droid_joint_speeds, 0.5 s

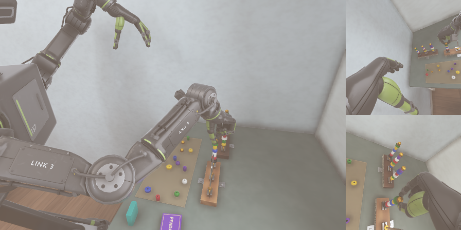R joints 71 19 -48 66 54 -74 2, 661 -111 145, 1 0 -100, 87 50 1, 3, tips 11 33 124, 19 59 126, 7 44 77, -10 40 69, -21 39 62. L joints 137 39 -89 101 -81 96 -117, 425 141 438, 0 0 -100, -100 0 0, 96, tips 15 12 123, 21 -106 124, 4 -106 125, -13 -107 122, -28 -104 102. Torso joints 372. Base. Camera 393 -632 544, 19 86 -47, 97 -24 -4

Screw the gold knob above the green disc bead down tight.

[0.00, 0.00, 0.00, 0.00, 0.00, 0.00, 0.00, 0.88, 0.000, -0.021, 0.002, -0.001, 0.019, 0.002, 0.000, 0.000, 0.000, 0.000, 0.000, 0.000, 0.000, 0.000, 0.000, 0.00, 0.00, 0.00, 0.00, 0.00, 0.00, 0.00, 0.00, 0.000, 0.000, 0.000, 0.000, 0.000, 0.000, 0.000, 0.000, 0.000, 0.000, 0.000, 0.000, 0.000, 0.000, 0.000, 0.000, 0.000, 0.000, 0.000]
